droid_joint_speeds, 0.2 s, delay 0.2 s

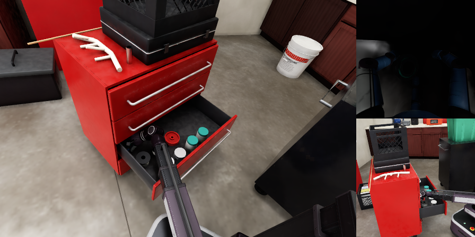R joints 48 79 103 43 -69 -9, 641 -421 372, 71 16 -69, 53 -76 37, 78, tips 0 -47 147, 41 23 147, -41 24 147. Torso joints 62. Camera 212 128 1371, 17 -66 -73, -90 -40 15

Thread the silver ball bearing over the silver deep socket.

[-0.01, -0.003, -0.003, -0.04, 0.02, 0.00, 0.50, 0.000, -0.017, 0.005, 0.028, 0.018, 0.010, -0.030, 0.016, 0.010, 0.000]
